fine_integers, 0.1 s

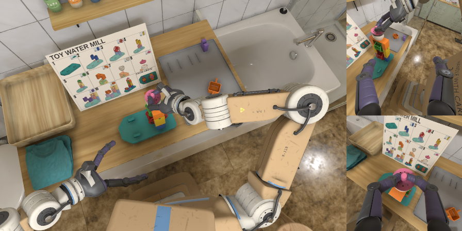R 468 -134 1147, 66 38 -65, 50 -86 1, 8, tips 0 -13 144, 0 12 145. L 275 15 1215, 25 -82 -52, -89 -40 21, 126, tips 0 75 146, 0 -74 147. Base. Camera 141 -80 1880, 30 -12 -95, -37 -93 0
46811,-13382,114741,-25823,-7002,-11924,789,0,-1292,14421,0,1157,14461,27505,1451,121455,19736,-11203,9238,12610,0,7457,14601,0,-7409,14653,0,0,0

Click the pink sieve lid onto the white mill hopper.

46864,-13364,114221,-25825,-7002,-11946,48,0,1636,12568,0,-2939,11475,27517,1475,121452,19731,-11205,9249,12610,0,7458,14600,0,-7410,14652,14,1,0
